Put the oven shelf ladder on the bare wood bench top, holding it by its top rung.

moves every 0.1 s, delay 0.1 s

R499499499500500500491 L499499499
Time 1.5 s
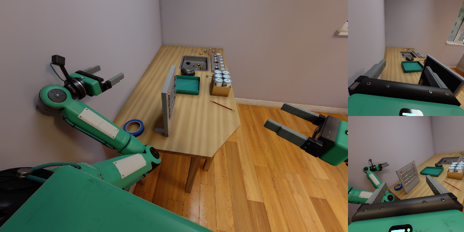C546 R564563308434506575575514564110e627635220 L436569373541507591591505458110e471637311

R494503508498499501500
R486508523494498503487
R480513536491497505500
R477516542489496507491
R475517543488495507500
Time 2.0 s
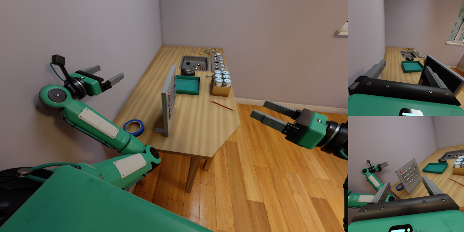C546 R558567319431510572572525565082e625636229 L435569373541507591591505459110e471637311

R475516543487495507490
R475516543486495507500
R474516542486495508490
R473516542485495508500
R474516541485494508491e474497535
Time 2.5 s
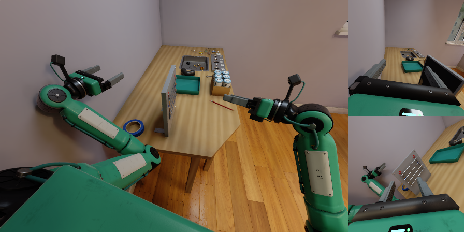C546 R545576342423516561560550562062e614635249 L435569373541507591591505459110e471637311

R475515539485494509500
R475515537484494509490
R477513533484495509500
R479512530485495509491
R480511527485495509500
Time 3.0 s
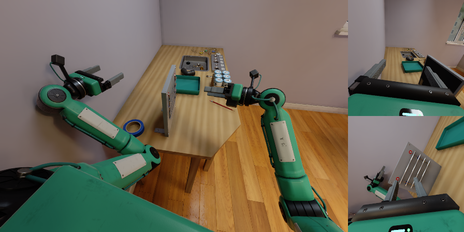C546 R531584362414519547543575550034e601632266 L435569373541507591591505459110e471636311

R481510524485494509490
R482508521485494509500
R483508519484495508500
R484507516484495508500
R485506513485494509500e479492516
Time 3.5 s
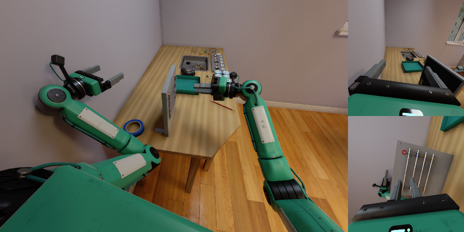C546 R521589375406516531525592529024e591627277 L435569373541507591591505459110e471636311

R486504509485494509500e479493514
R487503507485495509500
R489502504486495508500
R491501501488495507500
R495500500492497504500
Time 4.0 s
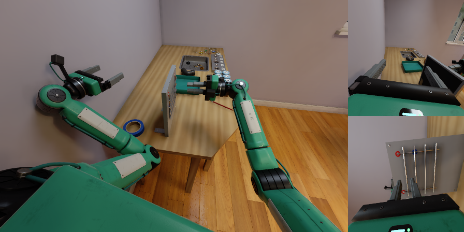C546 R514591379402507517508600504024e582623284 L435569373541507591591505459110e471636311

hold
R500499498
hold
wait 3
R501498498
hold
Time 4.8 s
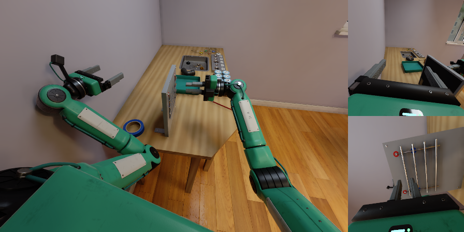C546 R513592380401506516506600499024e580623285 L435569373541507591591505458110e471636311

hold
R497499498500500501500
R481501499501500504500
R464503500501501506500
R464503501501501505500
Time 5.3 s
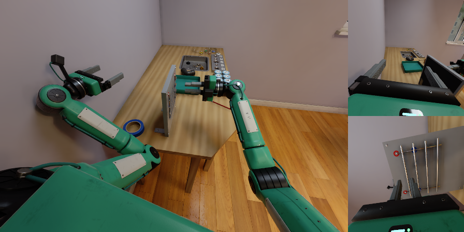C546 R510592379401503516503600500024e578623284 L435569373541507591591505458110e470636311

R475500501
R486499501
R492499500
hold
R499498499
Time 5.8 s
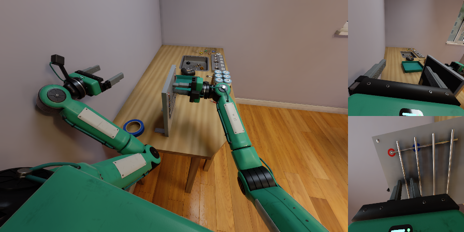C546 R498593380401499516499600500024e570624285 L436569373541507591591505458110e471636311

R500498499500500500476
hold
hold
hold
hold
hold
